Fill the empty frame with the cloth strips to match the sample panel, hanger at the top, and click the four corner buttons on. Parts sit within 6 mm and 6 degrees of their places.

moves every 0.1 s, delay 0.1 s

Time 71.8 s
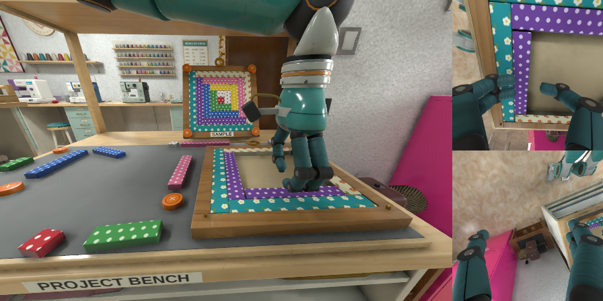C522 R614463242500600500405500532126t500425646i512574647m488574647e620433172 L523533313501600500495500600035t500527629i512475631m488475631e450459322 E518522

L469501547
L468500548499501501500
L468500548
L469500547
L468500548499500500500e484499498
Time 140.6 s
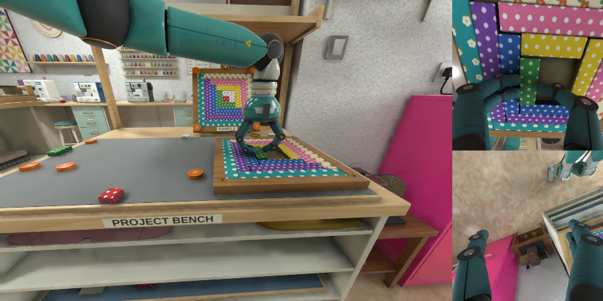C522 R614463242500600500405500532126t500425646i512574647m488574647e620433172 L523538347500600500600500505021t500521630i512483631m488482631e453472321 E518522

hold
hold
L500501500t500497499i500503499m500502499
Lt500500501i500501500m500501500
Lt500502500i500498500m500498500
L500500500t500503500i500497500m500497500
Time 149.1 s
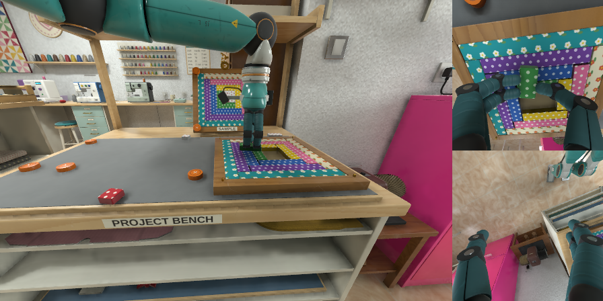C522 R614463242500600500405500532126t500425646i512574647m488574647e620433171 L524531341500600499506501600021t500520630i512482631m488482631e452467322 E518522

L534507496501491500500
L520505498501495499500
L509504499500498499500
L503502499
hold
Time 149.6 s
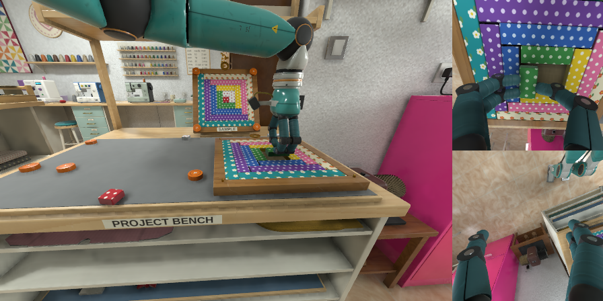C522 R614464242500600500405500532126t500425646i512574647m488574647e620433171 L534534340501600499496501600021t500520629i512482631m488482631e462469319 E518522

L500500500501500500500
hold
hold
L500502501500499500500
L501505502
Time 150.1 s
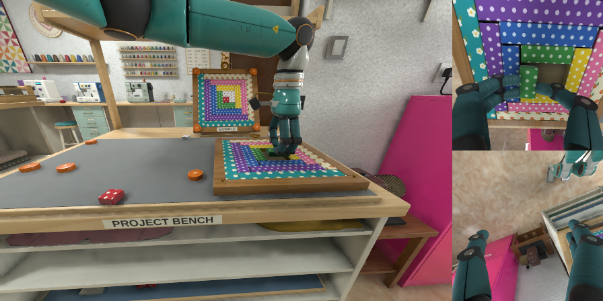C522 R614464242500600500405500532126t500425646i512574647m488574647e620433171 L534534340501600500496500600021t500520629i512482631m488482631e462469319 E518522

L501508501
L500508500
L500507499
L500506499
L500504498
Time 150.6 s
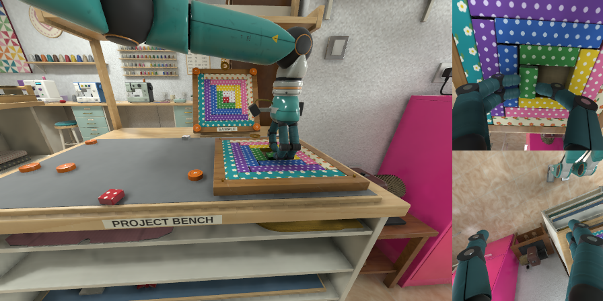C522 R614464242500600500405500532126t500425646i512574647m488574647e620433171 L534538340501600500495500600021t500520629i512482631m488482631e463471319 E518522

L500502498
L500501499
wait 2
L500501500t500495498i500504499m500504499
Lt500498499i500501499m500501499
Lt500501500i500499500m500499500
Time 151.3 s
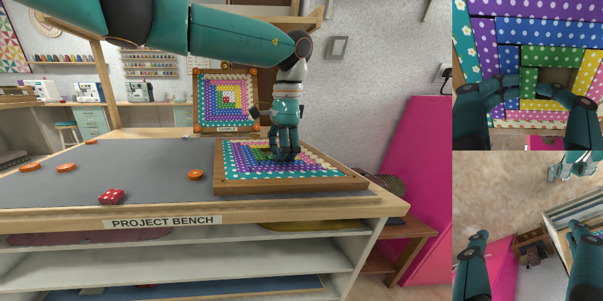C522 R614464242500600500405500532126t500425646i512574647m488574647e620433172 L534539340501600500496500600021t500520629i512482631m488482631e463472319 E518522

L500500500t500502500i500498500m500498500
L500496500t500504500i500496500m500496500
L500490501t500505500i500494500m500495500
L498488503t500505500i500494500m500494500
L493491508499501500500
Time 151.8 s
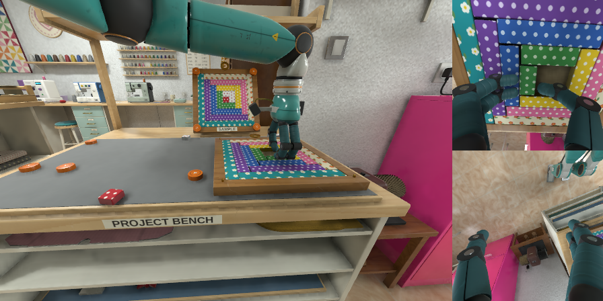C522 R614464242500600500405500532126t500425646i512574647m488574647e620433172 L534535340501600500496500600032t500525629i512476631m488476631e462470319 E518522

L484495518
L475498527499502500500
L470500532498503500500
L467500535498503500500
L467500536499503500500
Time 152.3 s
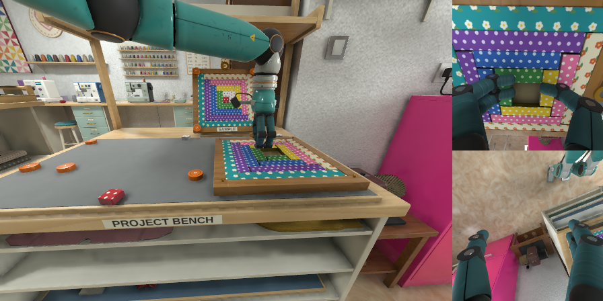C522 R614464242500600500405500532126t500425646i512574647m488574647e620433171 L521534355501600497500503600035t500527629i512474631m488474631e455469321 E518522

L468501535499503500500
L474501528499502500500
L481500521
L489500513500501501500
L495500506
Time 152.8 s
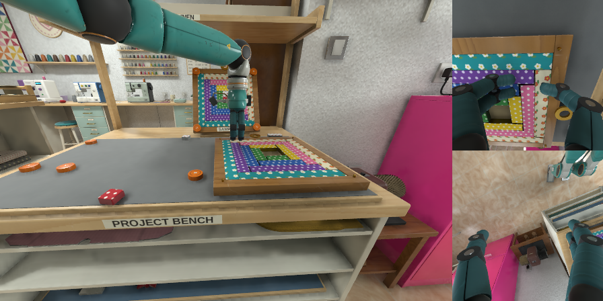C522 R614463242500600500405500532126t500425646i512574647m488574647e620433171 L509534369501600495503505600035t500527629i512474631m488474631e453470321 E518522

L498500502
L499499501500500500500
L500500500
hold
hold
hold
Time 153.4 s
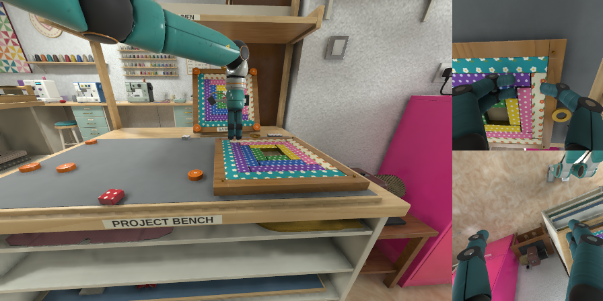C522 R614464242500600500405500532126t500425646i512574647m488574647e620433171 L508534369500600495504505600035t500527629i512474631m488474631e454470321 E518522

B503498500
B510493500
B519487500
B528480500
B536474500
B542469500
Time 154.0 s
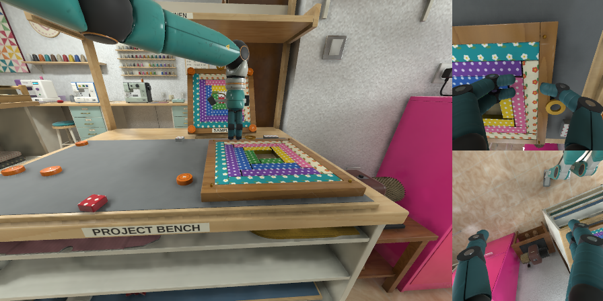C522 R614463242500600501405500532126t500425646i512574647m488574647e623433173 L508534369501600495504505600035t500527629i512474631m488474631e456470323 E518522

B544467500
B544467500
B543469500
B539472500
B533476500
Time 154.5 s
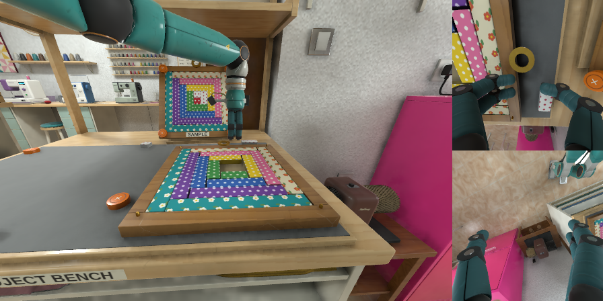C522 R614464242500600500405500532126t500425646i512574647m488574647e622433173 L508534369500600495504505600035t500527629i512474631m488474631e455470323 E518522

B525482500
B516489500
B507495500
hold
hold
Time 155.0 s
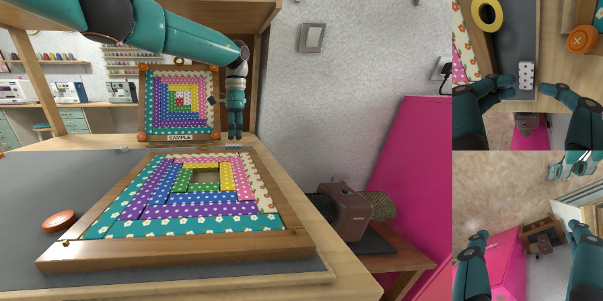C522 R614464242500600500405500532126t500425646i512574647m488574647e620433171 L508534369500600495504505600035t500527629i512474631m488474631e454470321 E518522

hold
hold
hold
hold
hold
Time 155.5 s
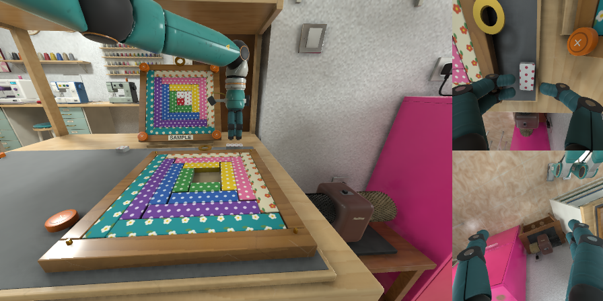C522 R614464242500600500405500532126t500425646i512574647m488574647e620433172 L508534369500600495504505600035t500527629i512474631m488474631e454470321 E518522

L500504498
L500508497
L500507498
L500504500
L500503500
hold
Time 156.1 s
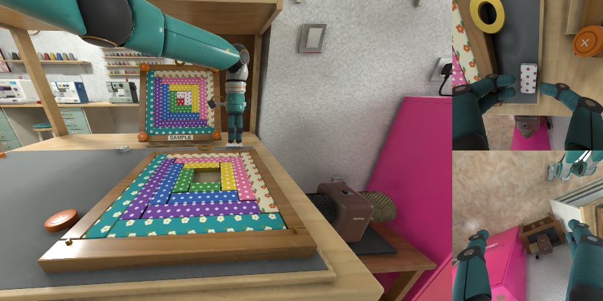C522 R614464242500600500405500532126t500425646i512574647m488574647e620433171 L508537368500600495504505600035t500527629i512474631m488474631e453471321 E518522

hold
hold
hold
L500506500500499500500
L500511500
L500510500501499500500
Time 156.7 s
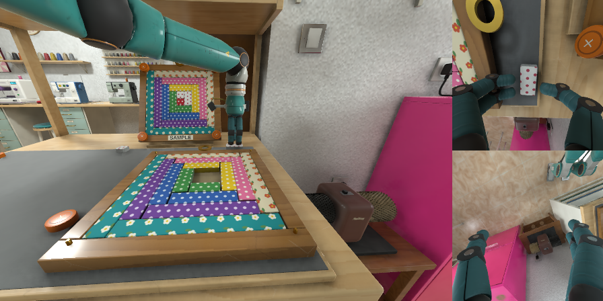C522 R614464242500600500405500532126t500425646i512574647m488574647e620433172 L508540368500600495503505600035t500527629i512474631m488474631e453473321 E518522

L500505500
L500502500
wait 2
L500501500t500493500i500506499m500506499
hold
L500501500
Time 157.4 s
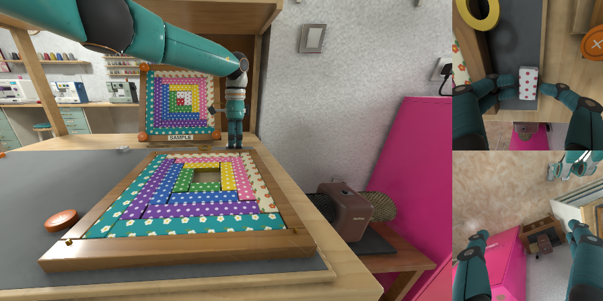C522 R614464242500600500405500532126t500425646i512574647m488574647e620433171 L508542368500600496502504600027t500522629i512478631m488478631e453473321 E518522

Li500505500m500505500
Lt500503500i500501500m500500501
Lt500501499i500501499m500501499
Lt500500499i500501499m500501499
Li500502499m500502499
Lt500497499i500503499m500503499
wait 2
L500495500
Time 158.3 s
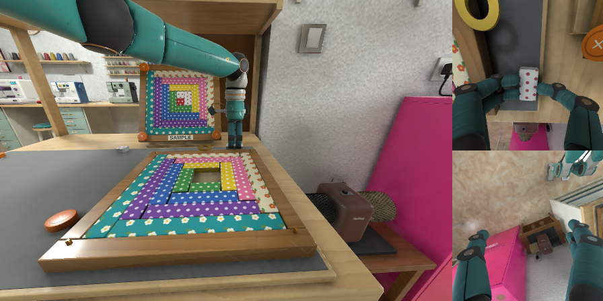C522 R614464242500600500405500532126t500425646i512574647m488574647e620433172 L508542368500600496502504600023t500521629i512481630m488481630e453473321 E518522

L500489499
L499483497500503500500i500502500m500502500
L498480492500508500500t500497499i500503499m500503499
L495482481500517500500t500496499
L492486471500525500500t500495498i500504499m500504499
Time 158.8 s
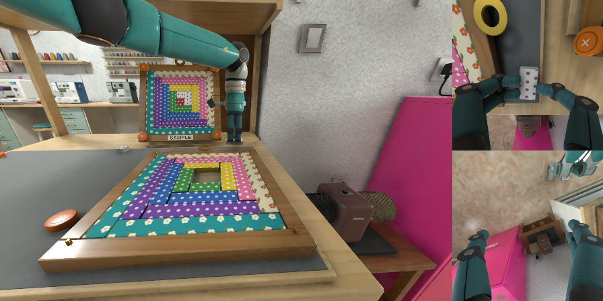C522 R614464242500600500405500532126t500425646i512574647m488574647e620433171 L507533364500600496516503599021t500521629i512482630m488482630e447469322 E518522

L489492465500531500500
L489497462500534500500i500505499m500505499
L489500461500534499500t500495498m500505498
L489500461500534499500
L489500460500535500500
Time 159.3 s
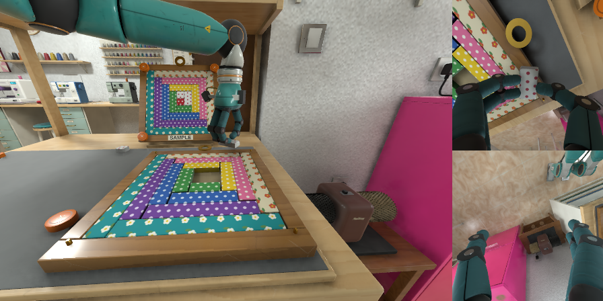C522 R614464242500600500405500532126t500425646i512574647m488574647e620433171 L501531346499600499566501575021t500521629i512482631m488483631e430466321 E518522

L489500461500535500500
L489500462499534499500
L490501462499533499500
L491504469499527499500
L494507478499520500500
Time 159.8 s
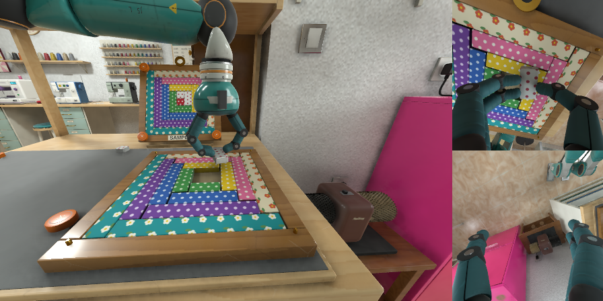C522 R614464242500600500405500532126t500425646i512574647m488574647e620433171 L495531325500600500598500520021t500521630i512483631m488483631e420466319 E518522

L496506487500512500500
L498504493499506500500
hold
hold
hold
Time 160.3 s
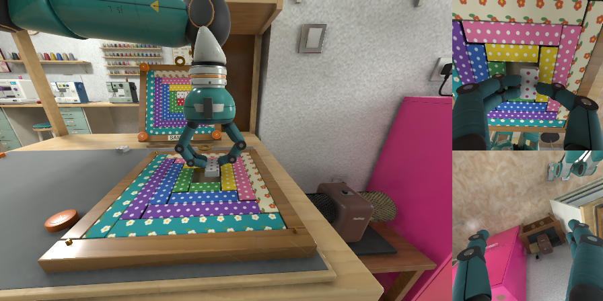C522 R614464242500600500405500532126t500425646i512574647m488574647e620433171 L493534320500600499600500504021t500521630i512483631m488483631e419467319 E518522

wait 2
L501504500501499500500
L501507501501498500500
L500508500
L500507500
L500507500
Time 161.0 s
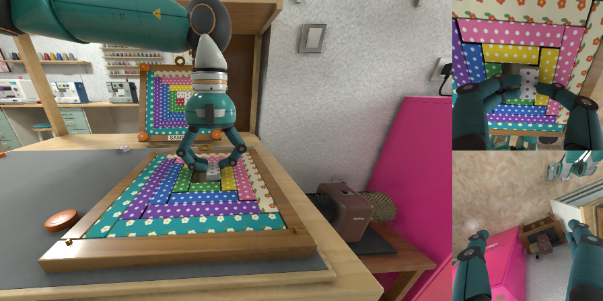C522 R614464242500600500405500532126t500425646i512574647m488574647e620433171 L493536320500600500600500506021t500521630i512483631m488483631e419468319 E518522

L501506500
L501505500e502499501
L501503501
L501501501
hold
